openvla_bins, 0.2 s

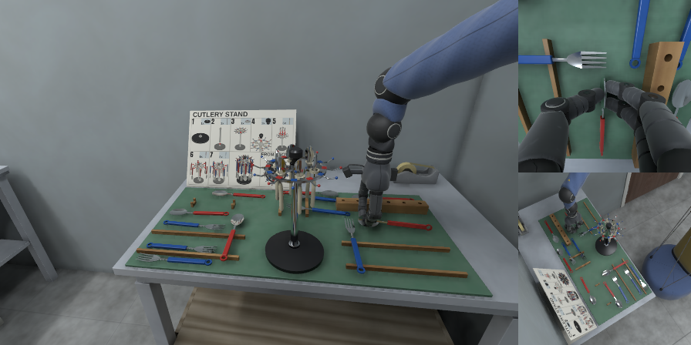R 314 127 757, 5 90 44, 20 -44 88, 0, tips 0 -12 175, 15 9 177, -15 10 176. Base. Camera 504, -5 -89 -44

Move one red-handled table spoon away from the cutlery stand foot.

128 131 130 128 128 128 0 128 128 128 128 128 128 128 128 128 128 128 128
